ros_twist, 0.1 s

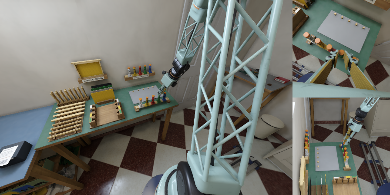R 681 -211 143, 38 14 -91, 35 -94 0, 24. Camera 59 179 710, 70 -28 -66, -37 -93 0

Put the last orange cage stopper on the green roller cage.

twist: {linear: {x: -0.001, y: 0.000, z: -0.016}, angular: {x: 0.00, y: 0.00, z: 0.00}}
gripper: {position: 0.014}
